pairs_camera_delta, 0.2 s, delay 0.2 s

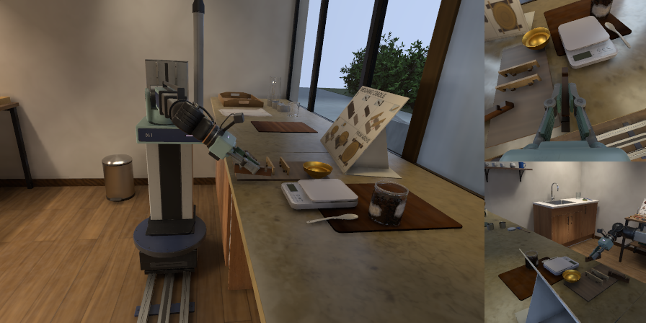R 32 14 823, 79 58 18, -12 44 -89, 11. Base. Camera 352, 5 -94 -34

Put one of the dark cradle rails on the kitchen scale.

position x=+3 y=-8 z=-4 rotation rx=-1.0 ry=+1.1 rz=-1.1 grip=-11 | base forward=+0 left=+0 turn_left=+0.0
